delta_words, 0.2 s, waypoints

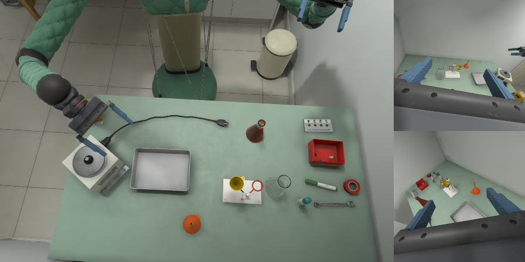R -243 725 252, 73 47 -50, -60 9 -79, 110. L 363 608 572, -31 24 -92, -95 -3 31, 110. Camera 1149, 0 94 35, 100 1 0

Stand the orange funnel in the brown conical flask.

R right 27 down 29 near 29 tipaway 5 cw 8 tipleft 5 L right 0 tipaway 0
